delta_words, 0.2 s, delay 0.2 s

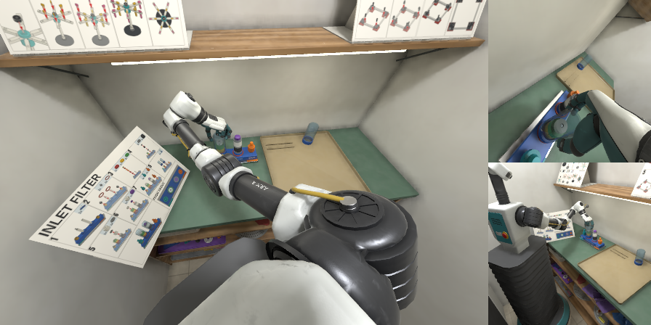R -113 512 570, 1 100 0, 95 0 31, 52, tips 14 12 124, 24 79 126, 6 79 126, -10 43 56, -22 42 51. Base. Head -38 50. Camera 669, 1 77 63, 100 -1 0

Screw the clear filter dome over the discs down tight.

R left 1 down 1 away 1 ccw 22 tipleft 1 open 13t500495500i500508500m500508500r500497506l501498505 B500500500
